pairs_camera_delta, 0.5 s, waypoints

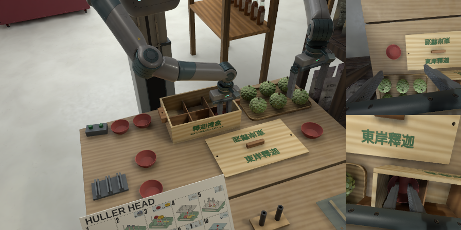R 242 15 1389, 8 75 66, -96 23 -14, 26. L 530 -102 1182, 8 75 66, -93 29 -22, 128. Base. Camera 1692, -8 -75 -66

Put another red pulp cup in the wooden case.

R: position x=-3 y=-30 z=-26 rotation rx=+0.0 ry=+0.0 rz=+0.1 | L: position x=+0 y=+0 z=+0 | base forward=+0 left=+0 turn_left=+0.0
